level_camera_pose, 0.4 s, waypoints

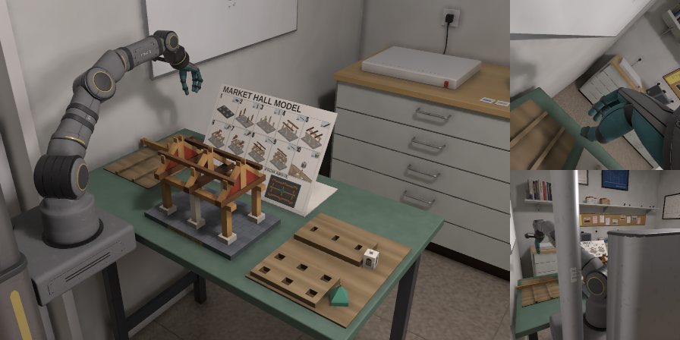R -218 586 1644, 0 100 0, 61 0 79, 21, tips 13 22 105, 18 56 106, 4 56 106. Base. Camera 803, 0 48 88, 100 0 0
R445646661500600500561500579021t500500500i500500500m500500500 B500500500

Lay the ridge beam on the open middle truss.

R445646661500600500561500579022t499500500 B454500501
